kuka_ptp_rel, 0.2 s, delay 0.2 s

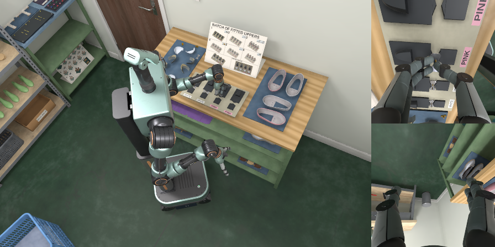R joints -21 9 140 7 -97 -67, 362 -254 166, 37 0 -93, 26 96 10, 126, tips 0 -75 146, 12 74 147, -12 74 147. L joints 3 8 103 7 -105 51, 436 285 73, 2 3 -100, -65 -76 -4, 0, tips 0 9 145, 12 -7 147, -12 -7 146. Torso joints 876. Base. Camera 238 -868 1726, -4 50 -86, 98 -16 -14

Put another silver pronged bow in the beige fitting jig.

L: PTP_REL {A1 -0.12, A2 0.03, A3 -0.01, A4 0.03, A5 0.13, A6 0.01}
L: GRIP(0.3)
